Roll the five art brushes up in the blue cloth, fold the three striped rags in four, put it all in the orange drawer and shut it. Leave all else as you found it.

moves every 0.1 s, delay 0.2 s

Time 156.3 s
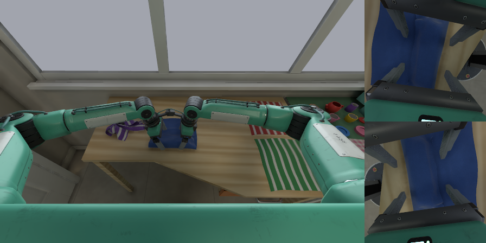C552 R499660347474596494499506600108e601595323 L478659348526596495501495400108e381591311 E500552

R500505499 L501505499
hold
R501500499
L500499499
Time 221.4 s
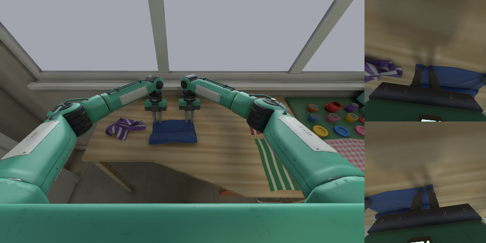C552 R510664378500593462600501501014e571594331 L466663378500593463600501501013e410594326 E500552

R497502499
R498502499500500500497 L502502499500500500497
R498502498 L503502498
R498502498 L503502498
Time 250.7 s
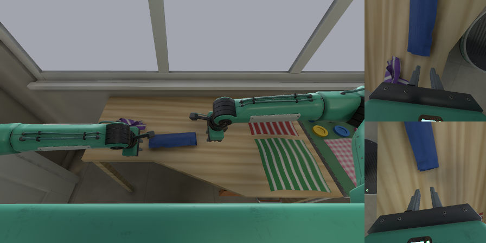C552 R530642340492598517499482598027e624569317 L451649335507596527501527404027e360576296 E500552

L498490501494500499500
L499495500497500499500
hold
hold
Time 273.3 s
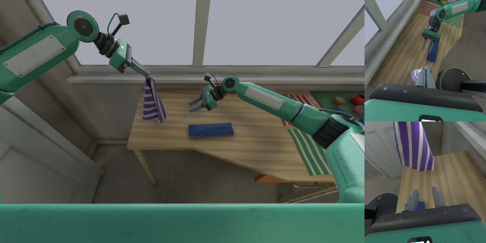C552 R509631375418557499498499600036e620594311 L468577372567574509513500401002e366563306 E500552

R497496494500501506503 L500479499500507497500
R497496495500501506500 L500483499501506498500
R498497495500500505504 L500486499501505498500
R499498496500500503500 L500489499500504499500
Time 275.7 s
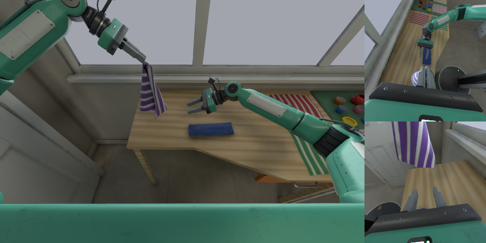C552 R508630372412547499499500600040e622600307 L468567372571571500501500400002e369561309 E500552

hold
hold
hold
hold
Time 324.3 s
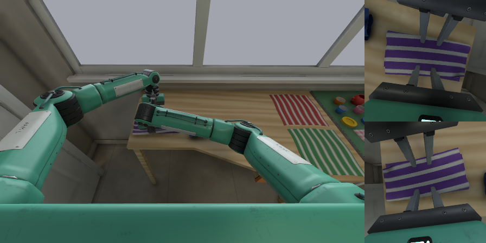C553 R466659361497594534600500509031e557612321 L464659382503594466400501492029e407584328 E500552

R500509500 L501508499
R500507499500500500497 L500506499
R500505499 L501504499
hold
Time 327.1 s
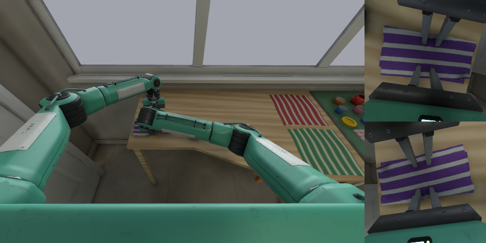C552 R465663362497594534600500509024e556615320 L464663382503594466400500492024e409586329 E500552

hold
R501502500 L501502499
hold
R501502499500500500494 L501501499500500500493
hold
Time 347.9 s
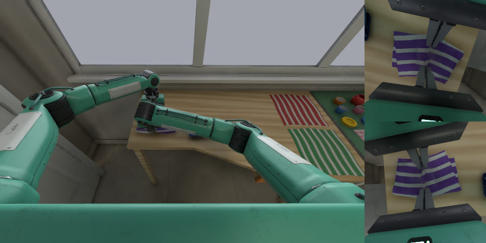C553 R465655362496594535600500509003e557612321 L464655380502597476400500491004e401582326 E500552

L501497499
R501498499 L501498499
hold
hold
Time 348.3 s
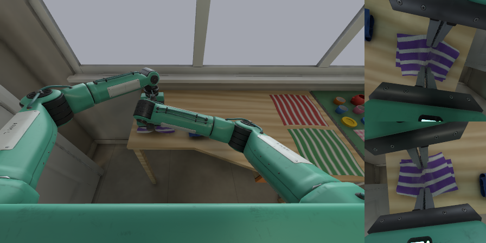C553 R465653362496594535600500509003e557611321 L464653380502597476400500491004e401581326 E500552

hold
R501496499 L501496500
R501493498 L501493500
R501490498 L501490500500499500500
R501488498500499500500 L500489499
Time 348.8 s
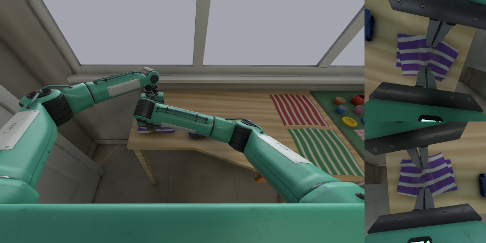C553 R465652361496594535600500509003e557611322 L464652381502597476400500491004e401581327 E500552

R501486499 L500487499500499500500
R501484499499498500500 L500486499500498500500
R502483499499498500500e501490506 L500485499
R502483499500498500500 L500485499500498500500
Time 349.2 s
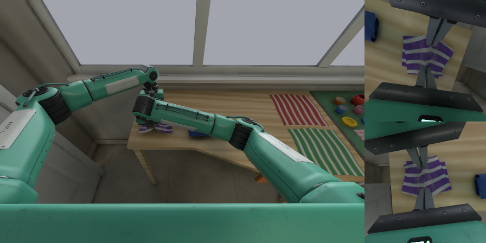C553 R466646361496594534599500511003e557609323 L464647381502597476401500489004e400579327 E500552

R502483499500497500500 L500484499500497500500
R502483498500497500500 L500484499500496500500e498491501
R502482498500497500500 L500484499501497500500
R502483499500497500500 L500485499501497500500
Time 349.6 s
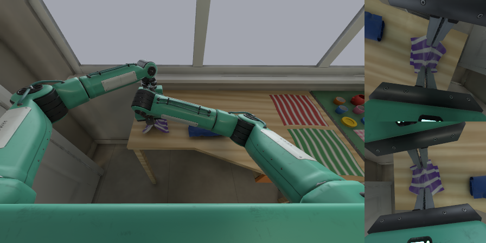C553 R466639361495594534599500515003e558606325 L463640380504597476401500484004e398576326 E500552

R502485499500497500500 L500487498500497500500
R502486499500497500500 L500488499500496500500
R503488498500496500500 L501489499500496500500
R503490499499496500500 L500491499500496500500
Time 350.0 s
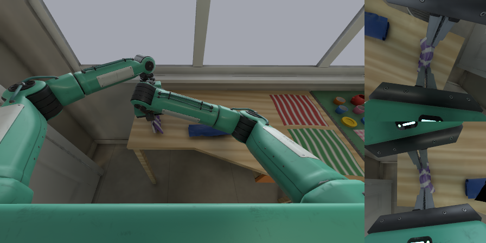C553 R467634361493594534598500519003e559603326 L463636380505597477402500481004e396573326 E500552

R503492499499495500500 L500492498500496500500
R503493499500495500500 L500494498500495500500
R505493499500493500500 L500494498500493500500
R506493499500491500500 L500494498500491500500
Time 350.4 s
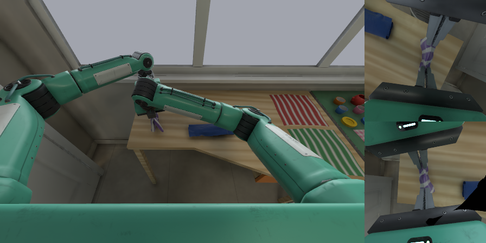C553 R468630361491594533596500526003e560602327 L463632380507597477404500473004e395572326 E500552

R507494500500490500500 L500494498500489500500
R507495500500489500500 L500494497500488500500
R508494500499487500500 L500494497500487500500
R509494500499486500500e517493503 L500494497500486500500
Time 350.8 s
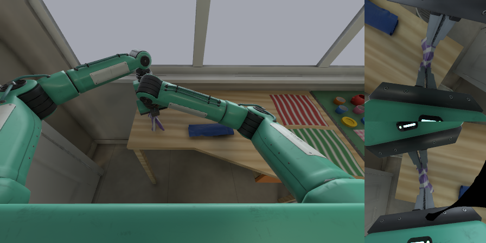C553 R470628362486594531591500541003e565600328 L462630379510597478409500459004e393572325 E500552

R509494501500485501500 L500495496500485501500e494497497
R510495502500484501500 L500495495500484501500
R510495502500483500500 L500494495500484500500
R509495502499483500500 L501494495500483500500
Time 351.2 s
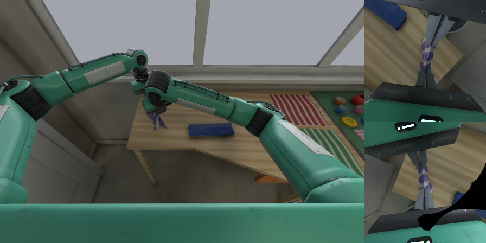C553 R473626362479594528582501558003e572598329 L462629378513597480419499442004e389571323 E500552

R509495502499483500500 L501495495500482500500
R510495503500482500500 L501496494500482500500
R510495503500482500500 L502496494500483500500
R509495503500482500500 L502495494500482500500
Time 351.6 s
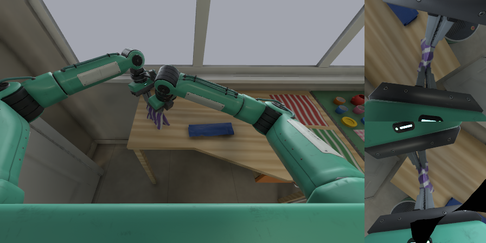C553 R477624364473594522565501576003e578596329 L462627376518597484436500424004e385572320 E500552

R509496504500483500500 L502495494500482500500e493497496
R509496504500483500500 L502496493500483500500
R508496504499483500500 L502496493500484500500
R507496504499484500500 L502496493500484500500
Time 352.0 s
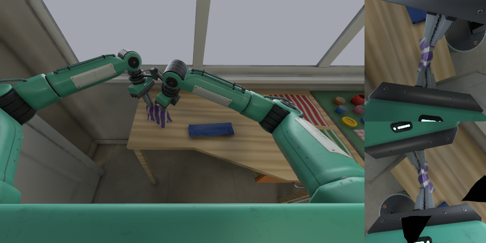C553 R480623366468594513540501591003e582594329 L463625374522597490460500409004e382570318 E500552

R507497503500485500500 L503496494500484500500
R506497503500485500500 L503497494500485500500
R506497503500486500500 L503497494500486500500
R505497503500487500500 L503497495500487500500
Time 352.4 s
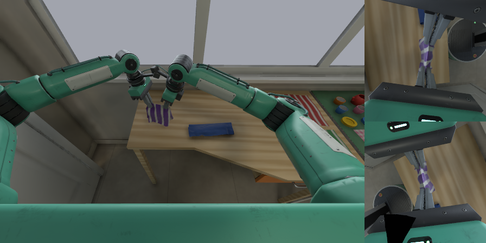C553 R483622368466594505519502598003e584592330 L464624372524597495481500402004e379571316 E500552

R505497502500489500500 L503497495500489500500
R504497502500491500500 L502498495500491500500
R503498501500492500500 L502498496500492500500
R503498501500493500500 L502498497500493501500
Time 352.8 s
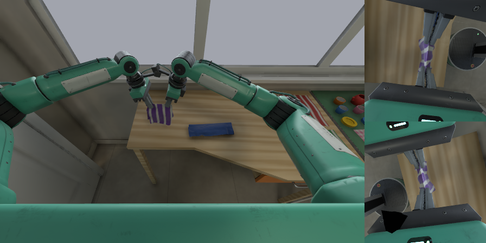C553 R484621369465594500504501600003e584591330 L465624370525597499496500400004e377571315 E500552

R503498501500495500500 L501498497500495501500
L501499498
L500499499500499500500
L500499499
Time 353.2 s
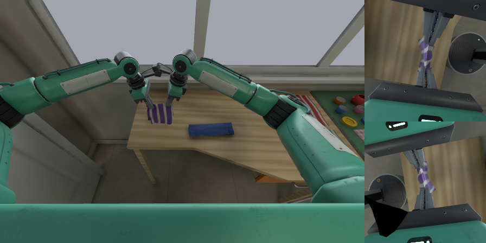C553 R485621370465594498498502600003e584590330 L465623369524597500502500400004e377571315 E500552

hold
hold
hold
hold
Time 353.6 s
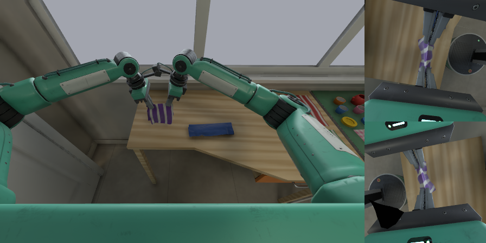C553 R485621370465594498498502600003e584590330 L465623369525597500502500400004e377571315 E500552

hold
B500498500
B499494500
B497487500
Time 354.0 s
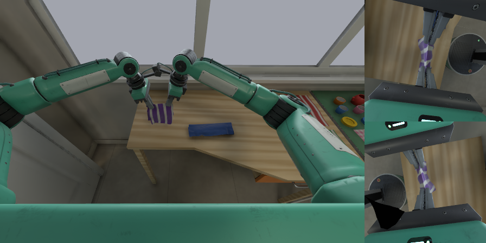C553 R485621370465594498498502600003e584590330 L466623369525597500502500400004e377571315 E500552

B495479500
B493471501
B492465501
B490459500
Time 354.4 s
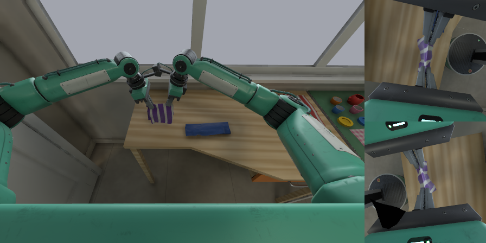C553 R485621370465594498498502600003e583590330 L466623369525597500502500400004e376571315 E500552

B489453500
B488447501
B487442501
B486438500
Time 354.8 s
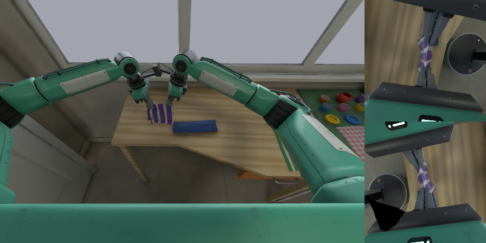C553 R485621370465594498498502600003e582590331 L466623369525597500502500400004e375571315 E500552

B485435500
B484431501
B483428501
B483427500
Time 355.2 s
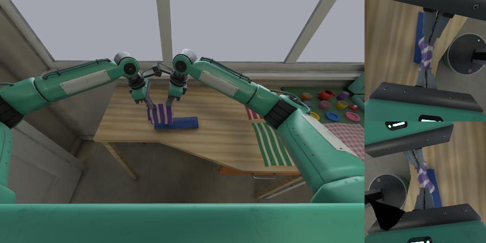C553 R485621370465594498498502600003e585590330 L466623369525597500502500400004e377571314 E500552

B483426500
B483427501
B483427501
B484428501
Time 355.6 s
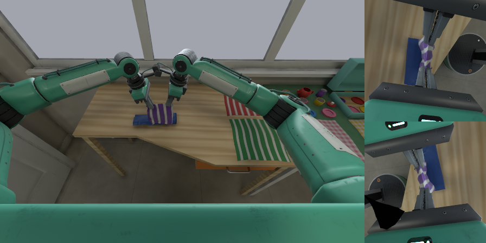C553 R485621370465594498498502600003e580590331 L465623369524597500502500400004e373571315 E500552

B484430500
B485433500
B485437500
B487442501
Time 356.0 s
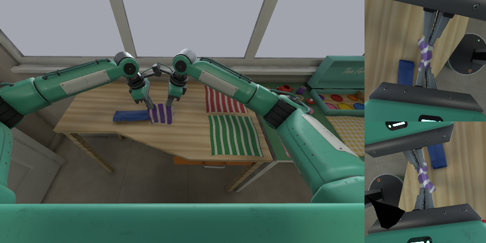C553 R484621370465594498498501600003e584590330 L465623369524597500502500400004e376571315 E500552

B487446501
B489451501
B490457500
B492464500
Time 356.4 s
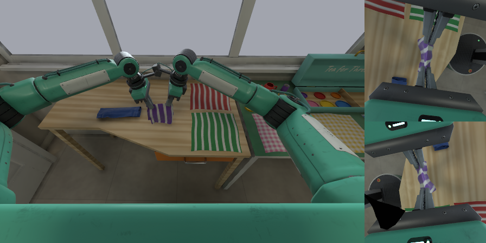C553 R485621370465594498498502600003e584590330 L465623369524597500502500400004e377571315 E500552

B493471500
B495478500
B497485500
B498492500
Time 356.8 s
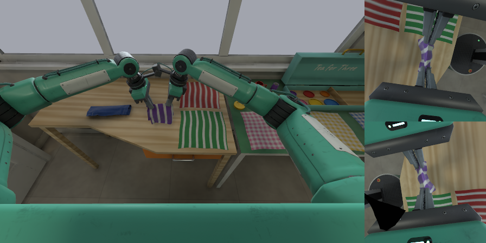C552 R484621370465594498498501600003e583590331 L465623370524597500502500400004e375571315 E500552

hold
hold
hold
hold
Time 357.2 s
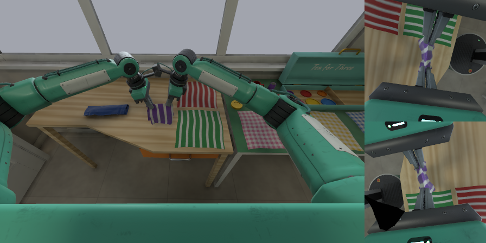C552 R485621370465594498498502600003e584590330 L465623369525597500502500400004e377571315 E500552

hold
R501499499 L501499499500500500500
hold
hold
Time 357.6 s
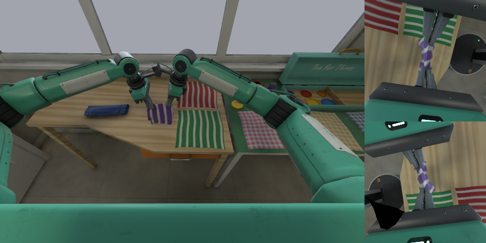C553 R484621370465594498499501600003e584590330 L465623369525597500502500400004e377571315 E500552

hold
hold
hold
hold
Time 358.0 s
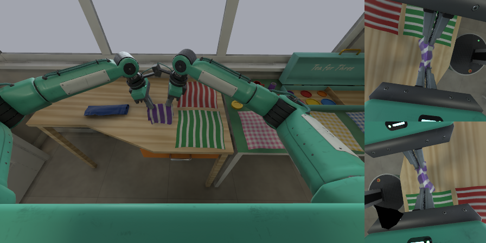C553 R485621370465594498499501600003e584590330 L465623369525597500502500400004e377571315 E500552

hold
hold
R499499502 L500499502
R497500505 L499500505
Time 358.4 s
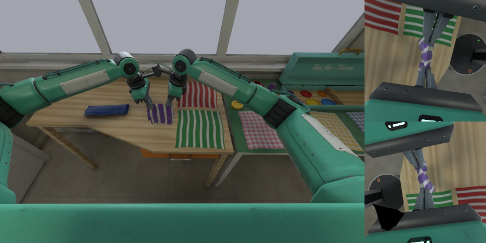C553 R484621370465594498499501600003e584590330 L465623370525597500502500400004e377571315 E500552

R496501508 L497501508
R496501509 L496501509
R495501510 L495501510
R494501510 L495502511
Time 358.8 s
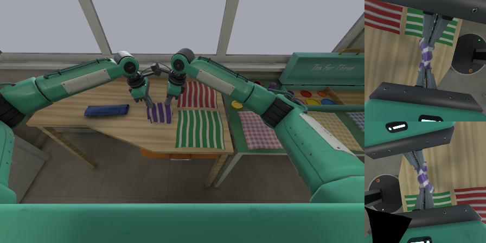C553 R483622374465594498498502600003e581590331 L464624373525597500502499400004e378571315 E500552

R494502510 L494503511
R495503511501501500500 L494503512
R494503512 L494503512
R493503512 L494503512
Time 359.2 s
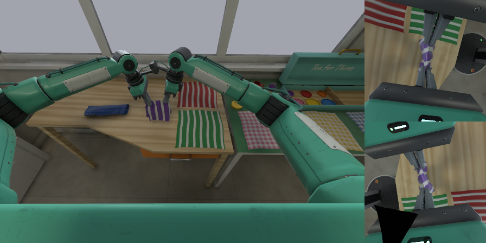C553 R480623378465594498499501600003e577589332 L461626378525597500502499400004e379572316 E500552

R493503511 L493503511501501500500
R494504510 L493504511
R494504510 L493504510
R494504510 L494504510
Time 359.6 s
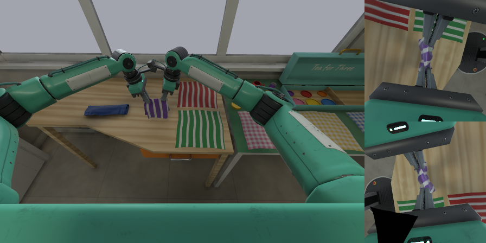C553 R477625384465594499499501600003e572588333 L458628383525597500501500400004e380573316 E500552

R494504509 L494504509500500501500
R495505508 L495505508
R496505506500501500500 L496505506
R497504505 L496505505
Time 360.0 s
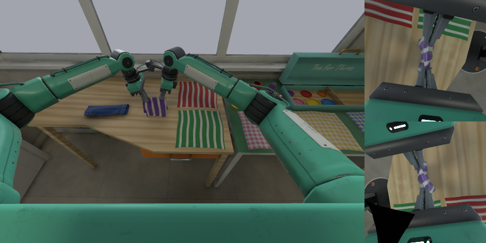C553 R474628388465594498499501600003e567588333 L455630387524597500501500400004e381574317 E500552

R497504503 L497504503
R497504501 L497504502
R498505499 L498504499
R499505497 L499505497
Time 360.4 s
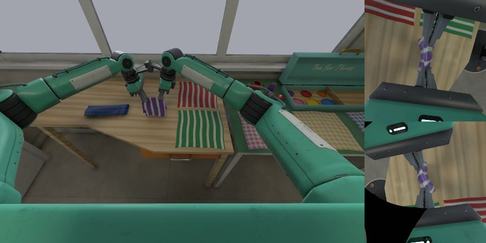C553 R472630389465594499500502600003e564588333 L454632389524597500501500400004e381575317 E500552

R499506494 L499506494
R499506492 L499506492e497502497
R500507490 L499506490e496500497
R500506490 L499506490
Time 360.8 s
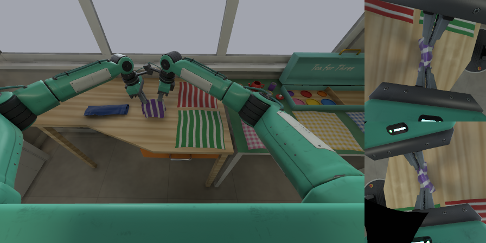C553 R471633387465594499500502600003e564590332 L453635387524597500501500400004e380576316 E500552

R500506489 L499506489
R500505489 L500505489
R500504489 L501504489
R501503489 L501503489
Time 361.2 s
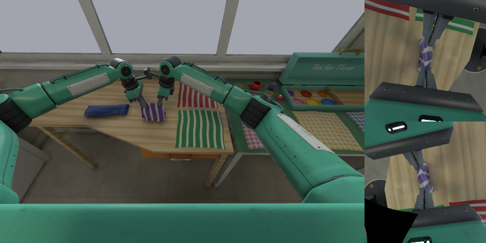C553 R471636383465594499500501600003e566593331 L452638383524597500501500400004e378576314 E500552

R501503488502499501500 L501503489501500500500
R501503488 L501502489502500500500
R501502492501500500500 L501501492
R501500496 L500500496501500500500
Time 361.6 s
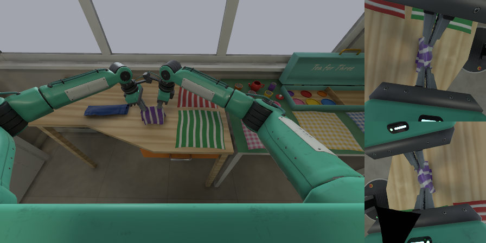C553 R471637379465593500500500600003e569595330 L452639379524597501501501400004e375577311 E500552

R501499499
L501499499
hold
hold
